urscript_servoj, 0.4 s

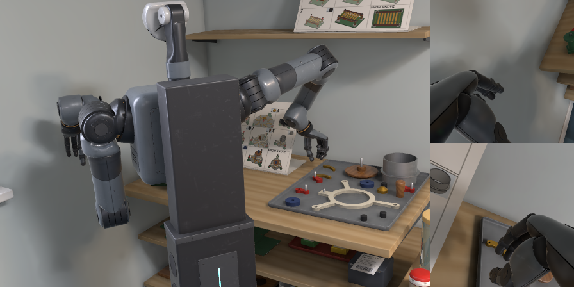R joints 78 99 -116 84 -116 50 -78, 432 -646 871, 0 -4 -100, 15 -99 4, 22, tips 17 28 124, 25 66 125, 6 66 125, -13 40 67. L joints 8 -2 1 144 -3 -114 -1, 433 259 1027, 0 0 -100, -100 0 0, 96, tips 17 13 122, 29 -106 123, 6 -107 125, -18 -107 121. Torso joints 677. Base. Camera -1263 365 1530, 91 -31 -29, -35 -94 -7
servoj([1.3529, 1.7354, -2.0255, 1.4674, -2.0306, 0.8784, -1.3692]) # right
rq_move(198) # right
set_thumb([0.017, 0.028, 0.124]) # right
set_index([0.025, 0.066, 0.125]) # right
set_middle([0.006, 0.066, 0.125]) # right
set_ring([-0.013, 0.040, 0.067]) # right
servoj([0.1396, -0.0386, 0.0125, 2.5091, -0.0540, -1.9958, -0.0175]) # left
rq_move(0) # left
set_thumb([0.017, 0.013, 0.122]) # left
set_index([0.029, -0.106, 0.123]) # left
set_middle([0.006, -0.107, 0.125]) # left
set_ring([-0.018, -0.107, 0.121]) # left
set_torso([0.677])
set_base([0.000, 0.000, 0.0000])

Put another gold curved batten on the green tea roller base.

servoj([1.2946, 1.6785, -2.1440, 1.2309, -1.8587, 0.5845, -1.5988]) # right
rq_move(197) # right
set_thumb([0.017, 0.028, 0.123]) # right
set_middle([0.006, 0.066, 0.124]) # right
servoj([0.1428, -0.0377, 0.0134, 2.5093, -0.0538, -1.9992, -0.0172]) # left
set_torso([0.676])
set_base([0.000, 0.000, -0.0003])
